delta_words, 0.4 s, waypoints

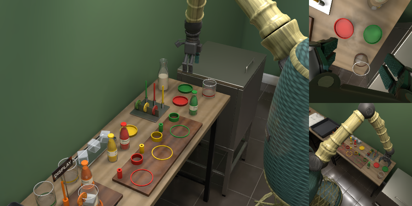R 186 932 1671, 1 100 -1, 37 0 93, 102. Base. Camera 1946, 0 57 82, 100 0 0

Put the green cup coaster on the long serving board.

R left 17 down 118 away 55 tipaway 1 cw 8 tipleft 1 B500500500
